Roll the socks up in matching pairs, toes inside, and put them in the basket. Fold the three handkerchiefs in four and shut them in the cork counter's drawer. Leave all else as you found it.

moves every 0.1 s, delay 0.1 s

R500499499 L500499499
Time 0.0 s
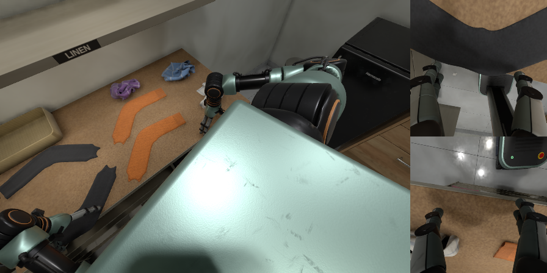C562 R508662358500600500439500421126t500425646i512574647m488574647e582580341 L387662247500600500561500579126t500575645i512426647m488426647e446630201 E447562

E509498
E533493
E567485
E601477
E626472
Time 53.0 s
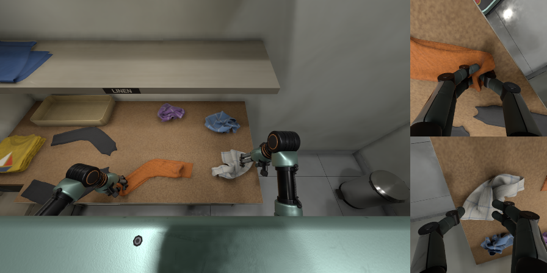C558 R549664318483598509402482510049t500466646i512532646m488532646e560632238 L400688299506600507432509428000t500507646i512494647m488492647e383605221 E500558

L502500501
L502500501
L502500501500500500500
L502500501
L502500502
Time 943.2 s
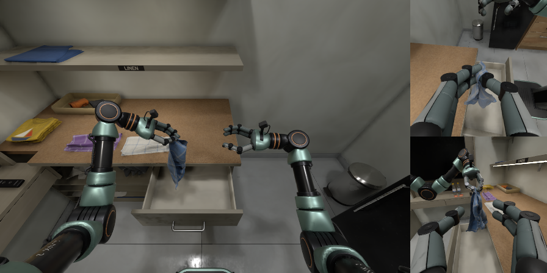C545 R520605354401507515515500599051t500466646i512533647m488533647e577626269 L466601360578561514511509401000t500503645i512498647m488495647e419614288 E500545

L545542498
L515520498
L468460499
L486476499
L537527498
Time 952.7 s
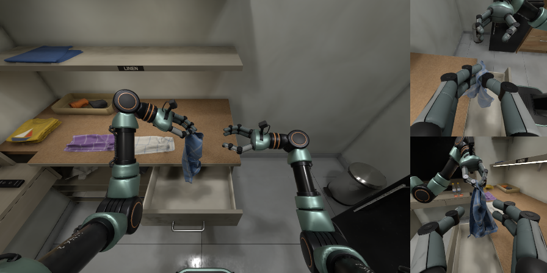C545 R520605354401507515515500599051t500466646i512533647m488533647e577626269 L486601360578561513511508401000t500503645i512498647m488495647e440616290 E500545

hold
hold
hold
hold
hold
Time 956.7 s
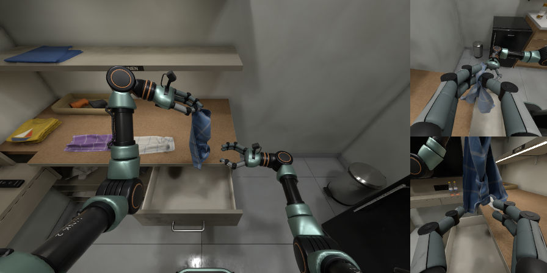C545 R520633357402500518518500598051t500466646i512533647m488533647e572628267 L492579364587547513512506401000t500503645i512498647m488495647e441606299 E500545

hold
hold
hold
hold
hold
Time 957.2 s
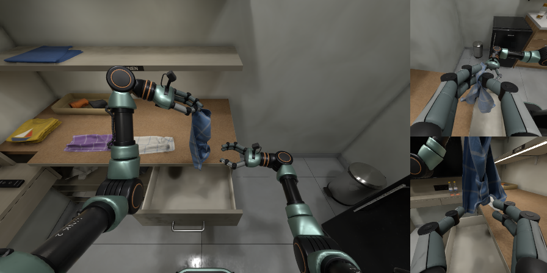C545 R520633357402500518518500598051t500466646i512533647m488533647e572628267 L492578364587547513512506401000t500503645i512498647m488495647e441606299 E500545

hold
hold
hold
hold
hold
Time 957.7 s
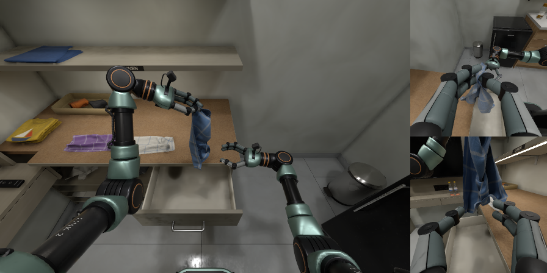C545 R520633357402500518518500598051t500466646i512533647m488533647e572628267 L492578364587547513512506401000t500503645i512498647m488495647e441606299 E500545

hold
hold
R501492501500500496500t500505500i500496500m500496500 L499504498500500499500
R503485503500499492500t500504499i500497500m500497500 L499509498500501499500
R503482504500499490500t500512497i500491498m500491498 L499511498500501499500
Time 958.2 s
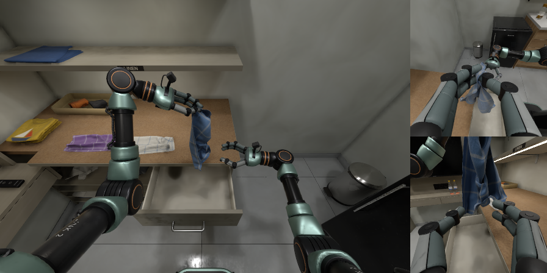C545 R520630358402505518518499598045t500469646i512531647m488531647e573628268 L492580364588546513511506401000t500503645i512498647m488495647e440608298 E500545

R503482504499498490500t500503499i500498499m500498499 L499511499500501499500
R503483503499498491500t500509498i500493499m500493499 L499511499
R504482504500499491500t500497501i500501501m500501501 L499510499500501499500
R503483504500499490500 L499511498500501498500
R503482504500499490500 L499511498
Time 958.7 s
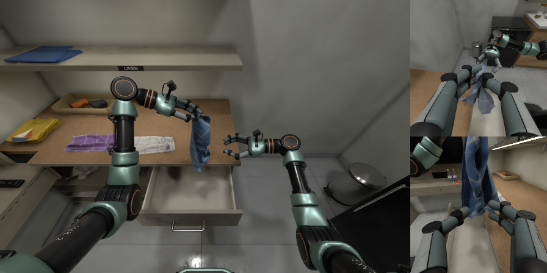C545 R522622360404523515515497599036t500473645i512526646m488527646e575625273 L492587364589544511510505401000t500503645i512498647m488495647e439611296 E500545

R503483503499499491500 L498511498500501499500
R502482503499498491500 L499511498
R499484504500498490500 L499512498
R495485505500498490500 L499512498
R494486504500499491500 L498513498
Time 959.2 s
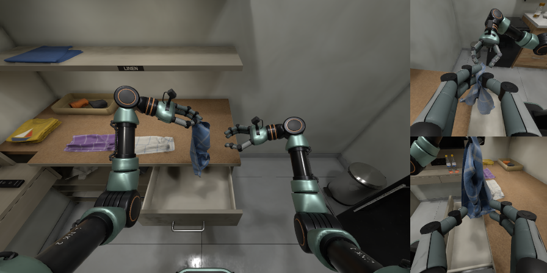C545 R522614363409539512511496599039t500471645i512527646m488528647e573620281 L491593364589544510509505401000t500503645i512498647m488495647e438614293 E500545

R493485504499499491500 L498513498
R493485504499499490500 L499513498
R493486504500498490500 L499513498
R493486504500498491500 L499514498
R493485505500499491500 L499513498
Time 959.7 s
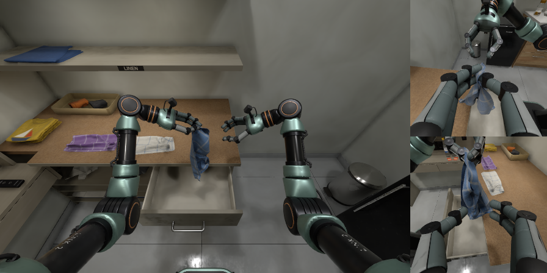C545 R519608366416554509508495600039t500471645i512527646m488528647e567614290 L491601363589544510509505401000t500503645i512498647m488495647e438617289 E500545

R494486505500499490500 L499513498
R494487504499499490500 L499513498
R496491501 L499507498
hold
hold
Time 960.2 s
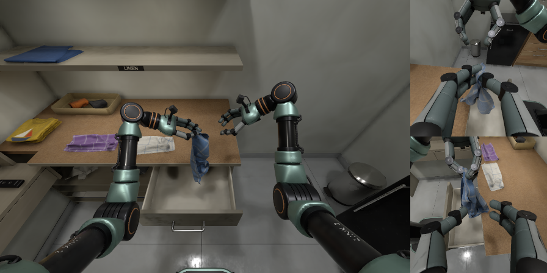C545 R517603367424564508506496600039t500471645i512527646m488528647e561609296 L491606363589544510509505401000t500503645i512498647m488495647e438618287 E500545

R501499499 L501499499
hold
hold
hold
hold
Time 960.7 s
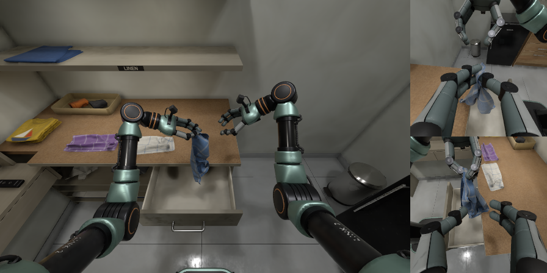C545 R517603368423564508506496600039t500471645i512527646m488528647e561609296 L491606363589544510509505401000t500503645i512498647m488495647e438618287 E500545

hold
hold
hold
hold
hold
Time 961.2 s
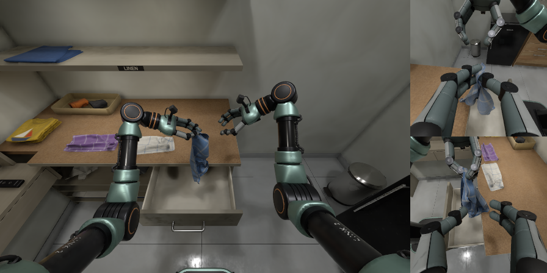C545 R517603368423564508506496600039t500471645i512527646m488528647e561609296 L491606363589544510509505401000t500503645i512498647m488495647e438618287 E500545

hold
hold
hold
hold
hold
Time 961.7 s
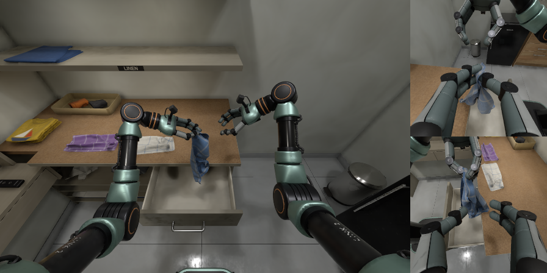C545 R517603368423564508506496600039t500471645i512527646m488528647e561609296 L491606363589544510509505401000t500503645i512498647m488495647e438618287 E500545

hold
hold
hold
hold
hold
hold
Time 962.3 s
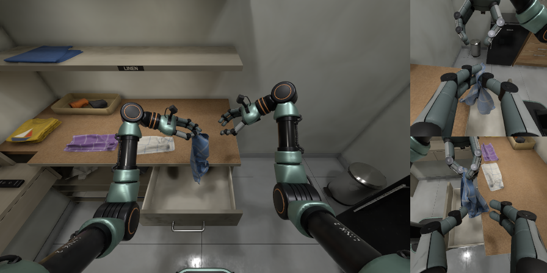C545 R517603368423564508506496600039t500471645i512527646m488528647e561609296 L491606363589544510509505401000t500503645i512498647m488495647e438618287 E500545

hold
hold
R497499500500499500500t500495500i500505500m500505500
R493500502t500487500i500513500m500513500
R491500503499498500500t500479500i500521500m500521500
R492501502t500475500i500526500m500525500
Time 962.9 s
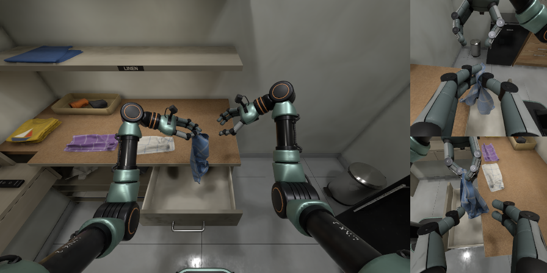C545 R515604369423564506505496600062t500460645i512539647m488539647e559608297 L491606363589544510509505401000t500503645i512498647m488495647e438618287 E500545

R493500502499498500500t500481500m500519500
R492500502499499500500
R492500502499499499500
R492500502499499499500
R493500502499498500500
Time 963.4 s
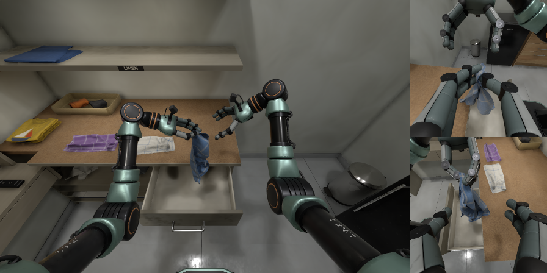C545 R511604370424564503502498600099t500441645i512557647m488557647e557606299 L491606363589544510509505401000t500503645i512498647m488495647e438618287 E500545

R493500502
R494500502499499500500
R496501501
R497501500
R497501500
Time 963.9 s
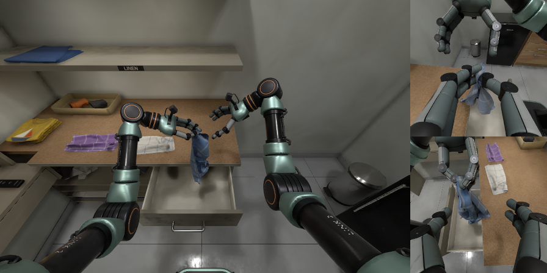C545 R508605372423564500500500600099t500441645i512558647m488557647e554604300 L491606363589544510509505401000t500503645i512498647m488495647e438618287 E500545

R496501500
R496501500
R497501500
R497501500
R497501499
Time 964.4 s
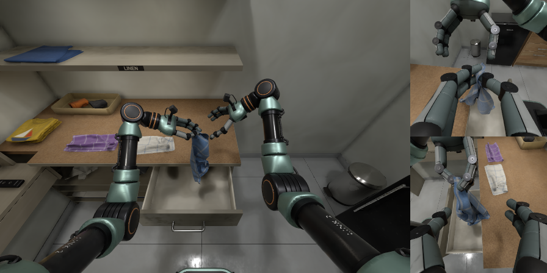C545 R506606372423564500500500600099t500441645i512558647m488557647e553604300 L491606363589544510509505401000t500503645i512498647m488495647e438618287 E500545

R497501499
R497501500
R497501500
R496501500
R496501500
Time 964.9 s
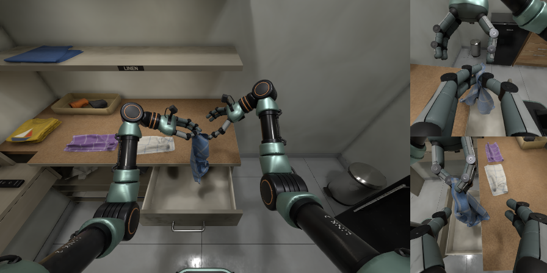C545 R505607373423564500500500600099t500441645i512558647m488557647e551604300 L491606363589544510509505401000t500503645i512498647m488495647e438618287 E500545

R497501500
R497501500
hold
hold
hold
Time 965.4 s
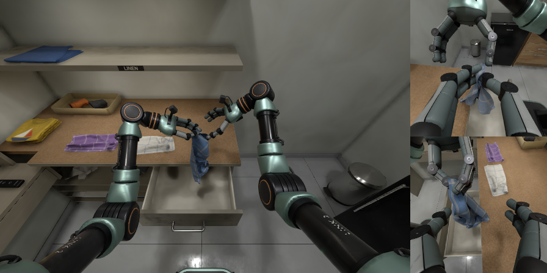C545 R503608373423564500500500600099t500441645i512558647m488557647e551603300 L491606363589544510509505401000t500503645i512498647m488495647e438618287 E500545

R499499499
R498499499
R498499500
R498499500
R497500500
R497500500
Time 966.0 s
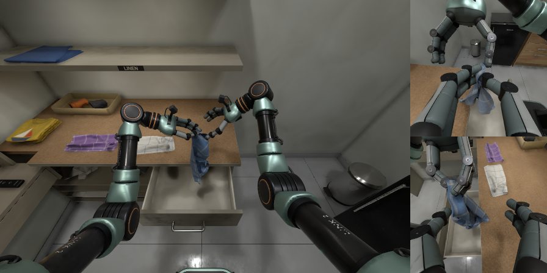C545 R502608374423564500500500600099t500441645i512558647m488557647e550603301 L491606363589544510509505401000t500503645i512498647m488495647e438618287 E500545

R497499500
R498499500
R498500500
R498500500
R498500500
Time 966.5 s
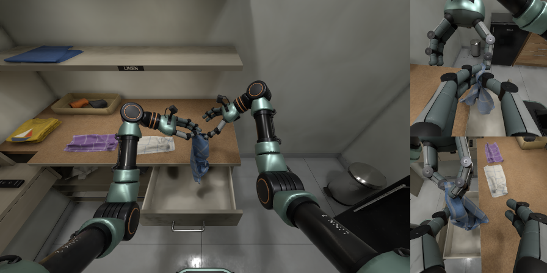C545 R501609375423564500500500600099t500441645i512558647m488557647e549603301 L491606363589544510509505401000t500503645i512498647m488495647e438618287 E500545

R499501501
R500501501
R501501501
R501502501
R500502501
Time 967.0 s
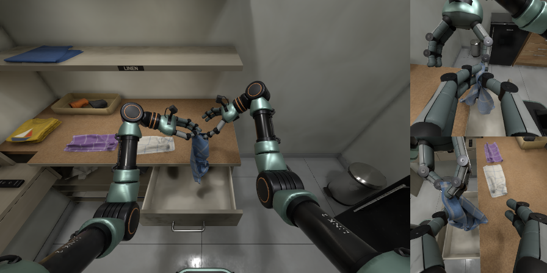C545 R501610376423564500500500600099t500441645i512558647m488557647e549602301 L491606363589544510509505401000t500503645i512498647m488495647e438618287 E500545

R500501501
R500501501
R500501501
R500501501
R500501501
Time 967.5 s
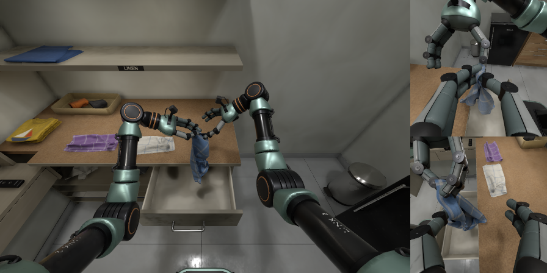C545 R500611377423564500500500600099t500441645i512558647m488557647e549601302 L491606363589544510509505401000t500503645i512498647m488495647e438618287 E500545

R500501502
R500501502
R500501501
R500501501
R500501501
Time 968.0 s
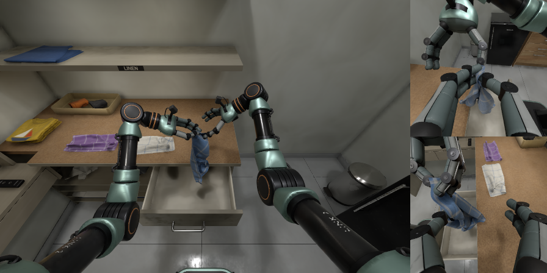C545 R500612379423564500500500600100t500441645i512558647m488557647e549600303 L491606363589544510509505401000t500503645i512498647m488495647e438618287 E500545

R499501500
R499502499
R498502499
hold
R499501500
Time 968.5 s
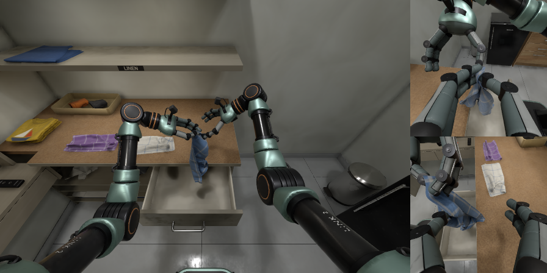C545 R500614379423564500500500600100t500441645i512558647m488557647e549600303 L491606363589544510509505401000t500503645i512498647m488495647e438618287 E500545

R499501500
R499502499
R499502499
R498502499
R498501500
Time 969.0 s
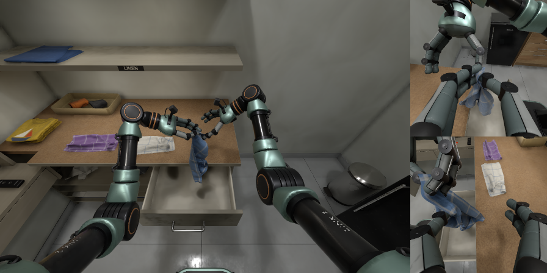C545 R499615380423564500500500600100t500441645i512558647m488557647e549600303 L491606363589544510509505401000t500503645i512498647m488495647e438618287 E500545

R499501500
R499501499
hold
hold
R500499499
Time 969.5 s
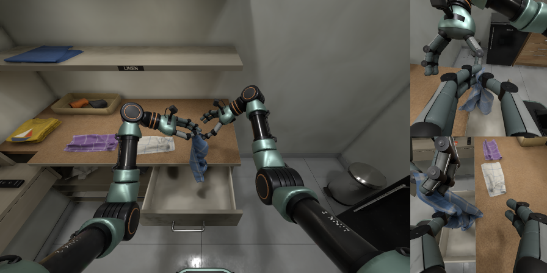C545 R498616380423564500500500600100t500441645i512558647m488557647e548600303 L491606363589544510509505401000t500503645i512498647m488495647e438618287 E500545

hold
hold
hold
hold
hold
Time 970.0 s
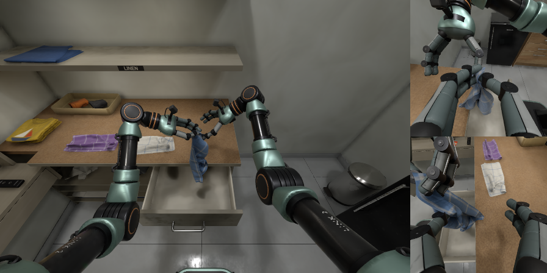C545 R498616380423564500500500600100t500441645i512558647m488557647e548600303 L491606363589544510509505401000t500503645i512498647m488495647e438618287 E500545

hold
hold
hold
hold
hold
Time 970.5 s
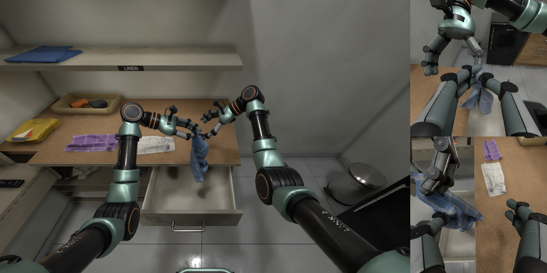C545 R498616380423564500500500600100t500441645i512558647m488557647e548600303 L491606363589544510509505401000t500503645i512498647m488495647e438618287 E500545

hold
hold
hold
hold
hold
hold
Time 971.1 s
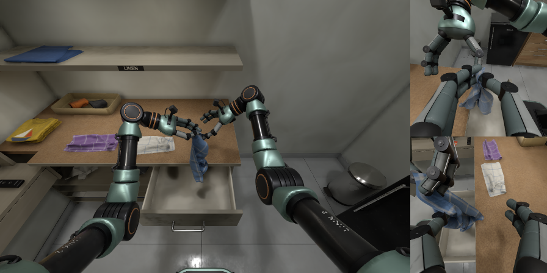C545 R498616380423564500500500600100t500441645i512558647m488557647e548600303 L491606363589544510509505401000t500503645i512498647m488495647e438618287 E500545

hold
hold
hold
hold
hold
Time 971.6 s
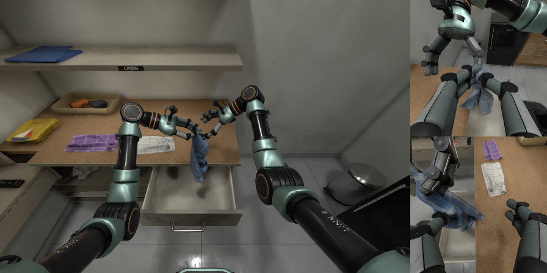C545 R498616380423564500500500600100t500441645i512558647m488557647e548600303 L491606363589544510509505401000t500503645i512498647m488495647e438618287 E500545

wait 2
R501498499
R501496500
R501496500
R501496500
R501496500
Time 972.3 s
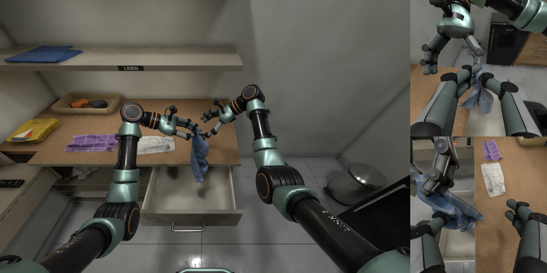C545 R499615380423564500500500600100t500441645i512558647m488557647e549599303 L491606363589544510509505401000t500503645i512498647m488495647e438618287 E500545

R501495500
R501495500
R501496500
R501496500
R501496500
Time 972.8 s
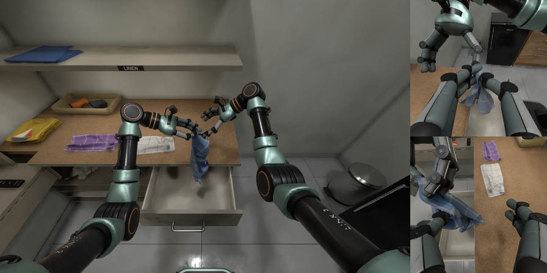C545 R499613381423564500500500600100t500441645i512558647m488557647e549598304 L491606363589544510509505401000t500503645i512498647m488495647e438618287 E500545

R501496500
R501496500
R501497501
R500498502
R500499502
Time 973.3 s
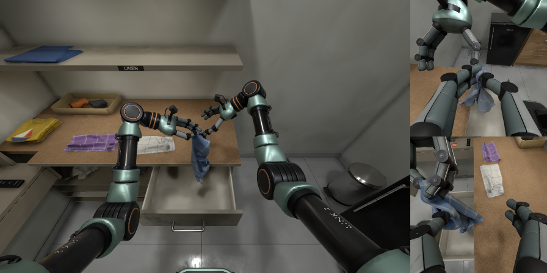C545 R499612382423564500500500600100t500441645i512558647m488557647e549596305 L491606363589544510509505401000t500503645i512498647m488495647e438618287 E500545

R500499502
R500499502
R500499502
R500498502
R499499502
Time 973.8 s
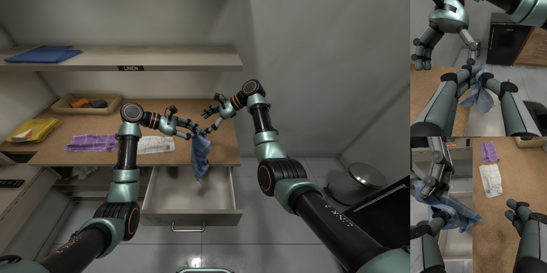C545 R499612384423564500500500600100t500441645i512558647m488557647e549594306 L491606363589544510509505401000t500503645i512498647m488495647e438618287 E500545

R499498502
R500499501
hold
R500499499
hold
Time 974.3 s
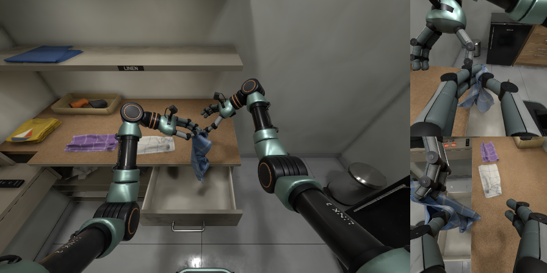C545 R499612385423564500500500600100t500441645i512558647m488557647e549592307 L491606363589544510509505401000t500503645i512498647m488495647e438618287 E500545

hold
hold
hold
hold
hold
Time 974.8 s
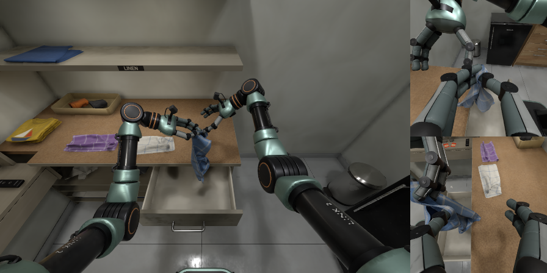C545 R499612385423564500500500600100t500441645i512558647m488557647e549592307 L491606363589544510509505401000t500503645i512498647m488495647e438618287 E500545

hold
hold
hold
hold
hold
hold
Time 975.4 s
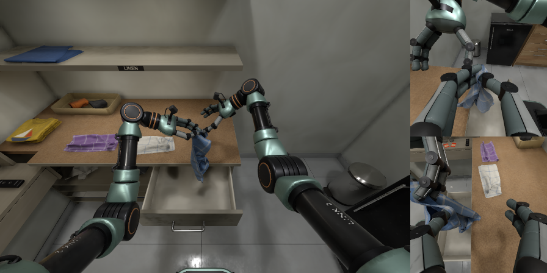C545 R499612385423564500500500600100t500441645i512558647m488557647e549592307 L491606363589544510509505401000t500503645i512498647m488495647e438618287 E500545

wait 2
R500500498
R499502498
R499503498
R499503498
R499503497
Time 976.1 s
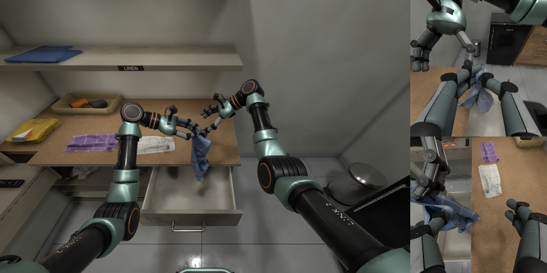C545 R499613385423564500500500600100t500441645i512558647m488557647e549593307 L491606363589544510509505401000t500503645i512498647m488495647e438618287 E500545

R498502497
R498502497
R499503498
R499503498
R499502498
